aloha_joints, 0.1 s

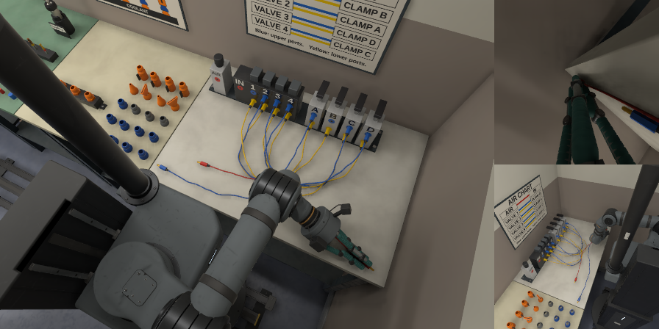R joints 10 -95 91 79 121 -79 101, 509 295 20, 90 -14 -42, -41 6 -91, 17. Torso joints 877. Base. Camera 304 59 979, -22 35 -91, 90 43 -5
[0.170, -1.662, 1.584, 1.377, 2.112, -1.372, 1.762, 0.13, 0.877, 0.000, 0.000, 0.000]

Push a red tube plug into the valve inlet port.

[0.169, -1.658, 1.586, 1.376, 2.110, -1.363, 1.757, 0.00, 0.877, 0.000, 0.000, 0.000]
